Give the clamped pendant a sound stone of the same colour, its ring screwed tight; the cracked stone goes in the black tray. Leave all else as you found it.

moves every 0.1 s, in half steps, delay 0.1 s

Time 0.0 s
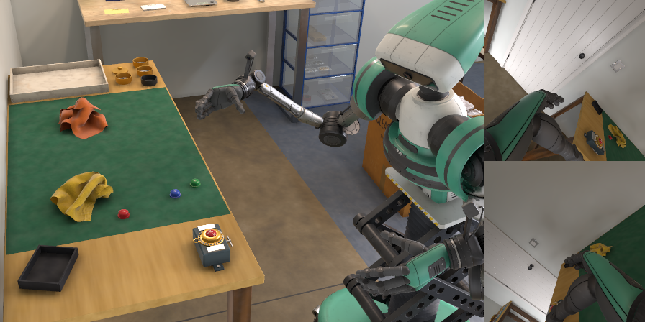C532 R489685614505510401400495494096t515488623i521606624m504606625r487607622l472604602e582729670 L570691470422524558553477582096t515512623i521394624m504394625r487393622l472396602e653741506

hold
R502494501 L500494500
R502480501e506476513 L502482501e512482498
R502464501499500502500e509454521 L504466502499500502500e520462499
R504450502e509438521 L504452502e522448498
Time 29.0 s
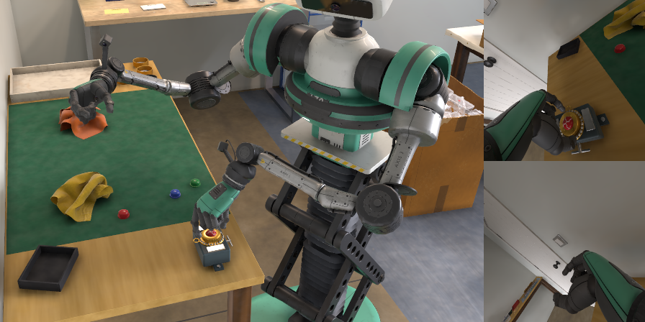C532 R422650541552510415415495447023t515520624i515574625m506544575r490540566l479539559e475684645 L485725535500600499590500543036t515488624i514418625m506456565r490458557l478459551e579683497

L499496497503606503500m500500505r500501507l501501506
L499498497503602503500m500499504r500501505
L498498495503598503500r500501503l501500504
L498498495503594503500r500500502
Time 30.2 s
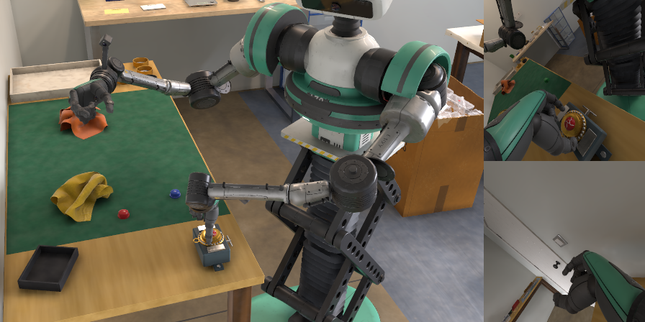C532 R422650541552510415415495447023t515520624i515574625m506544575r490540566l479539559e475684645 L485727534500600500484500401038t515489624i515417625m506456574r490460566l478461559e559665497

L502512496500564500500
L502514496497538501500
L500508496497518501500
hold
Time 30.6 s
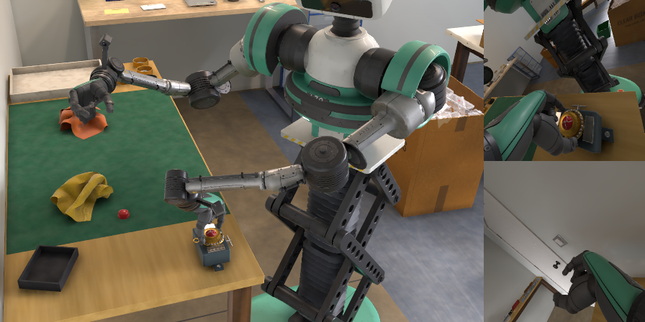C532 R422650541552510415415495447023t515520624i515574625m506544575r490540566l479539559e475684645 L485728534500600501440501420038t515489624i515417625m506456574r490460566l478461559e547662509

hold
hold
hold
Lt500495500i500506500
L500500500500498500500t500489500i500511500
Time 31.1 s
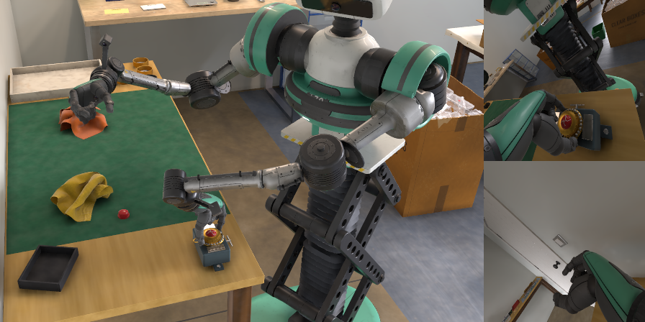C532 R422650541552510415415495447023t515520624i515574625m506544575r490540566l479539559e475684645 L485729534500600500438500422037t515489624i515418625m506456574r490460566l478461559e547662510

Lt500496500i501503500
L500500500500492500500t500493499i501506499m500500498r500500498l501500498
L500500500500464500500t501489498i502512498m500500497r500500497
L503498499501432498500t501488498i501513498m500500497r500500497l501500497e555516438
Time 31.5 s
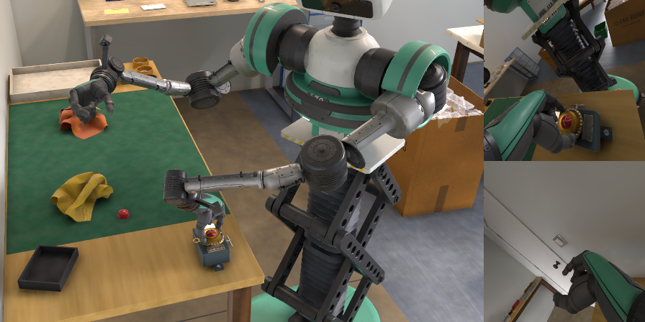C532 R422650541552510415415495447023t515520624i515574625m506544575r490540566l479539559e475684645 L485729534500600500442500419028t515482624i515423625m506456573r490460565l479461558e547662510

L503498497501406498500t501486498i501515498m500500497r500500497
L503498499499394497500t502486498m500500497r500500497l500500498
L503498499499386497500m500500497r500500497l500500498e599520430
L502496501501386498500i501516497m500500497r500500497l500500498
